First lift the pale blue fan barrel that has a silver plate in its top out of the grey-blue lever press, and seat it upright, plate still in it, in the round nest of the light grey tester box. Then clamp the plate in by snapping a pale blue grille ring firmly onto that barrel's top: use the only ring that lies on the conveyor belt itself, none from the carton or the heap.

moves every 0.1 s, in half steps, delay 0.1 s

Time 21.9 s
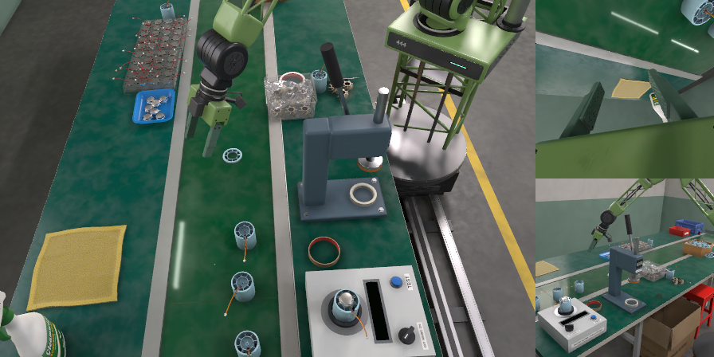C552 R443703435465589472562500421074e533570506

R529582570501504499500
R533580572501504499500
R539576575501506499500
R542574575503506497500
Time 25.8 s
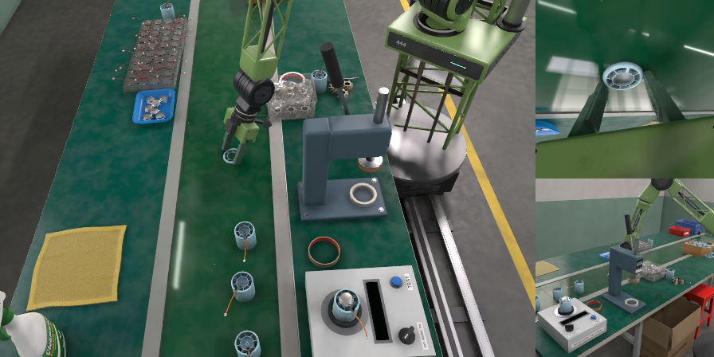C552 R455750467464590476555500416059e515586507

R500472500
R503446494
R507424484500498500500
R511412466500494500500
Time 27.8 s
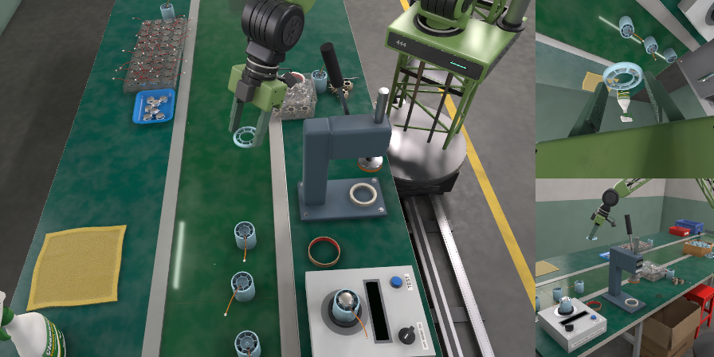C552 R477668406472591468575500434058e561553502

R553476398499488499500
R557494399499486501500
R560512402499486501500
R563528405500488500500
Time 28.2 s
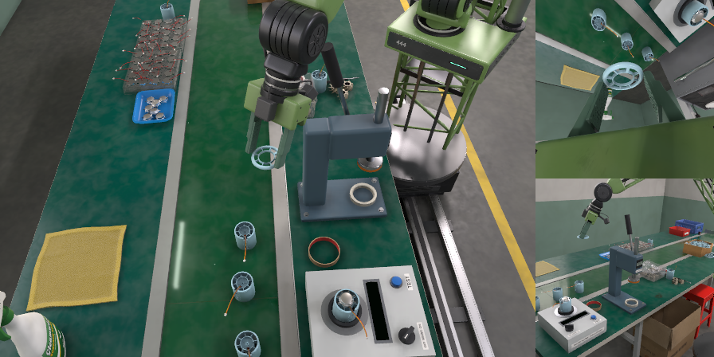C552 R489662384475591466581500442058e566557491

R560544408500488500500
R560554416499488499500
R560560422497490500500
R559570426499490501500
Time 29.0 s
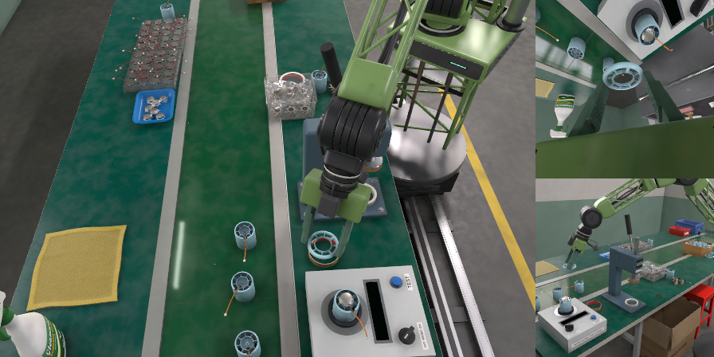C552 R515687349481591462590501456058e573577464

R541568456499494501500
R532552467499496501500
R522536477500496500500
R514526486
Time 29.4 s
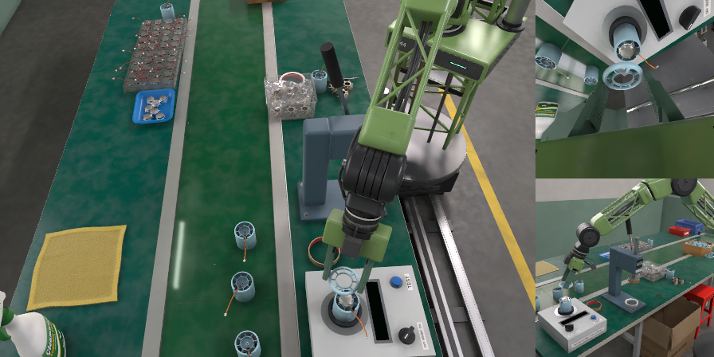C552 R525702338482590461592500460058e576587455

R507512493
R503506497
hold
hold
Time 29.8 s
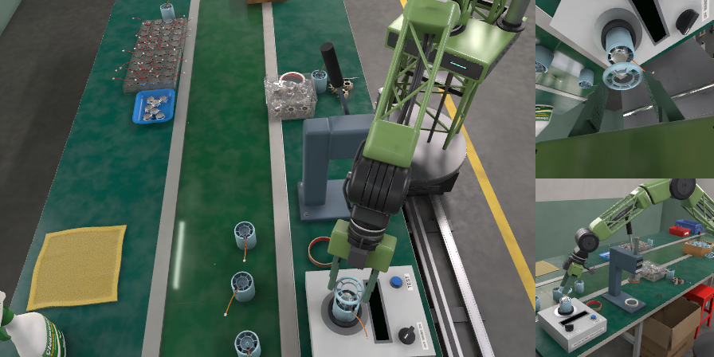C552 R527706336483590461592500461058e576590452

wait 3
R500510500
R500520500
R497532500
R497534500
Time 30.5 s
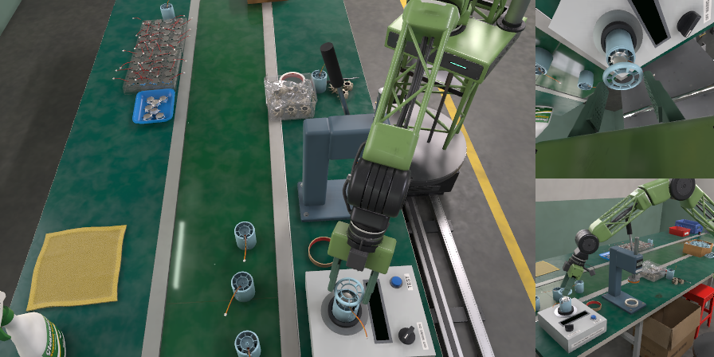C552 R527708336483591461592500461058e576591452

R499532501
R501524501
R500516500
R500512500
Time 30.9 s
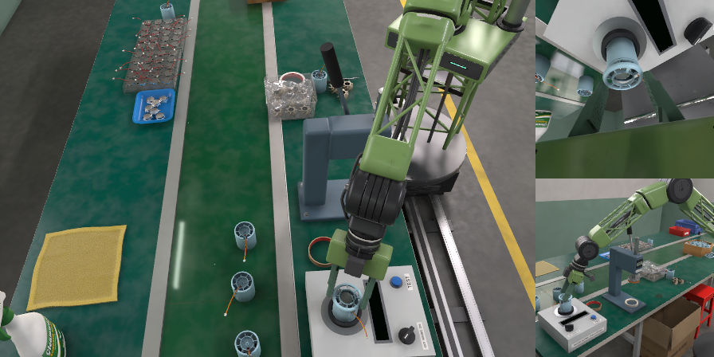C552 R526715336483590461592500461058e575594450

R500506500
R500502500
R501502499
R501502499
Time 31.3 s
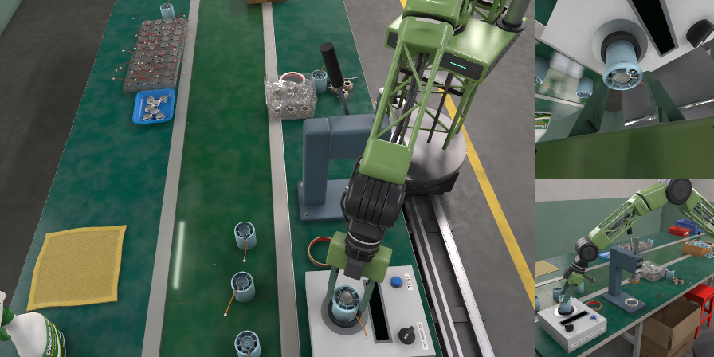C552 R526717336483590461592500461058e575595449

R501504499
hold
R500504500
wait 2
R500508500
R500512500
R500516500
R499520499
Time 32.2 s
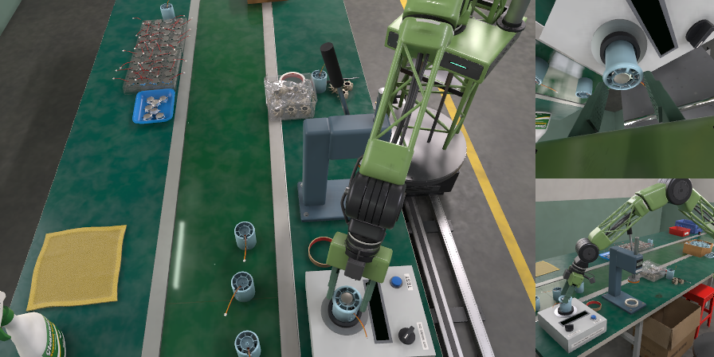C552 R527717336483590460592500461058e575595449

R499524499
hold
R500524500
hold
R501518499
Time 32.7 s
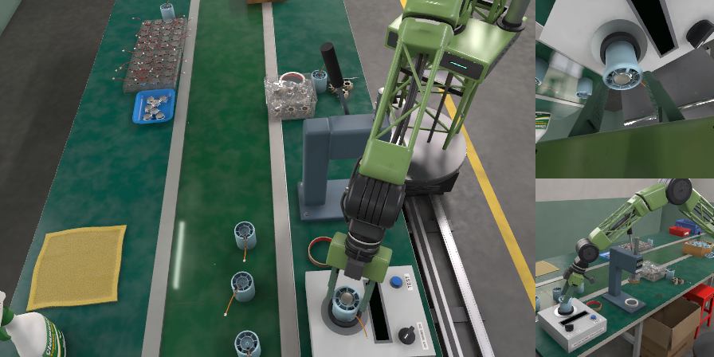C552 R526717336483590460592500461058e575595449

R501512499
R500506500
R499502499
hold
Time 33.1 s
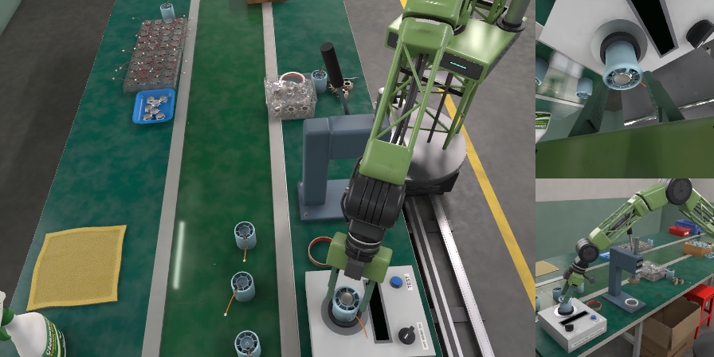C552 R526717336483590460592500461058e575595449

hold
hold
R500502500500500500513
hold
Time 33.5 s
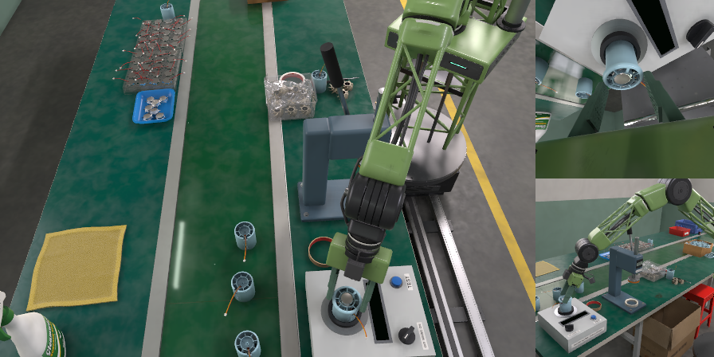C552 R526717336483590461592500461058e575595449

R500500500
hold
R503490506
R506472511
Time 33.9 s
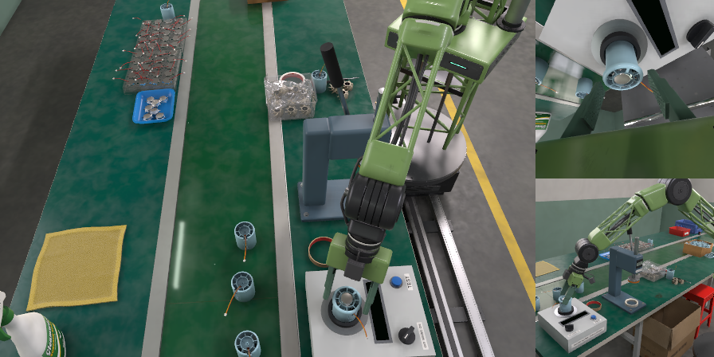C552 R526717336483590461592500461071e575595449

R510448521
R514428531
R514418537
R514420534
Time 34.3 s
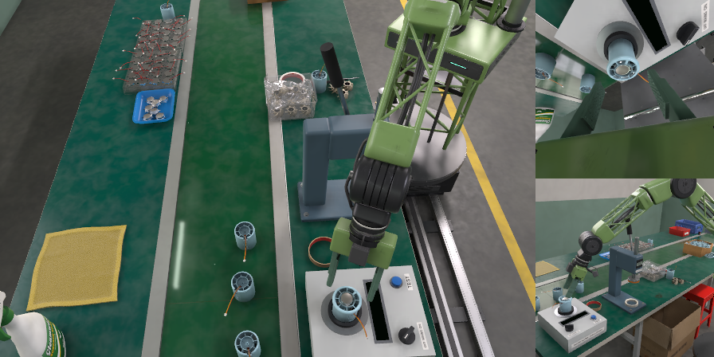C552 R529707340483590461592500461071e577587454

R512438528
R509454520
R504472513
R503484506
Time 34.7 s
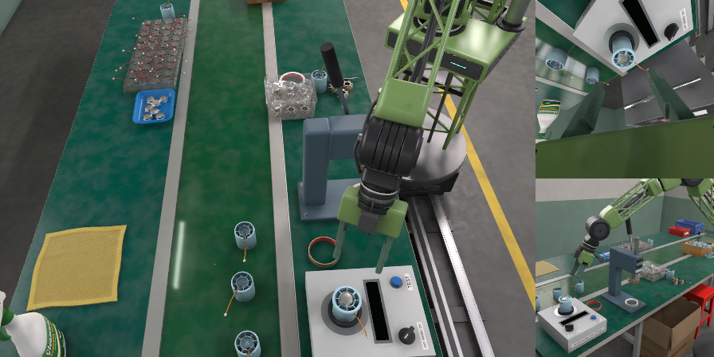C552 R531692347483590461592500461071e581575463

R501492501
R501496501
hold
hold
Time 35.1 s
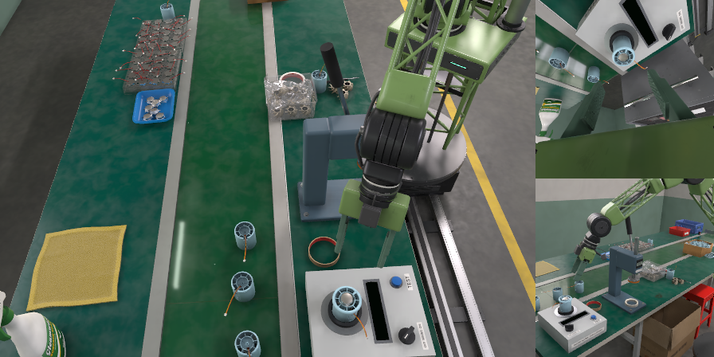C552 R532690348483590461592500461071e581574464

hold
hold
hold
hold
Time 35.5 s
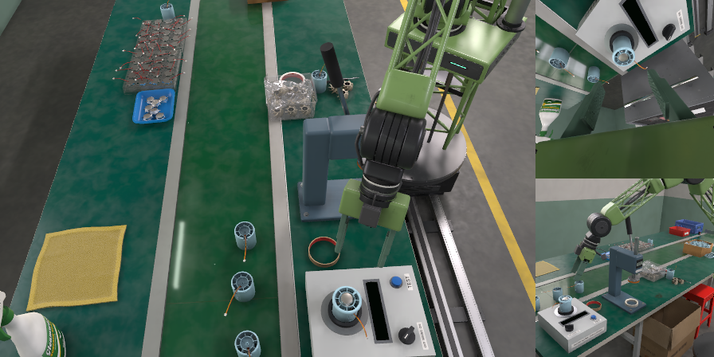C552 R532690348483590461592500461071e581574464

hold
hold
hold
hold
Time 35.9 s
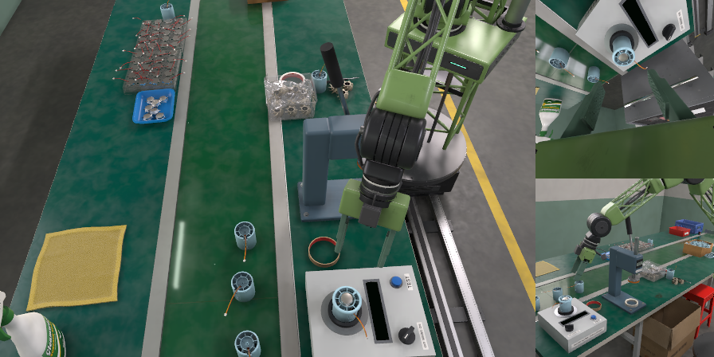C552 R532690348483590461592500461071e581574464

done
